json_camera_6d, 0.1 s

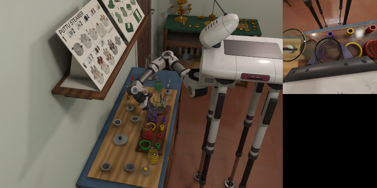R 87 120 1864, 66 65 38, -13 60 -79, 57. Base. Camera 2113, -2 -80 -60
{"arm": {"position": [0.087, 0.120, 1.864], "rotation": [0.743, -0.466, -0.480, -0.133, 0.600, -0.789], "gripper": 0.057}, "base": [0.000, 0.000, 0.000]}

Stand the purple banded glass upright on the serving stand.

{"arm": {"position": [0.088, 0.136, 1.875], "rotation": [0.750, -0.459, -0.476, -0.133, 0.599, -0.789], "gripper": 0.047}, "base": [0.000, 0.000, 0.000]}
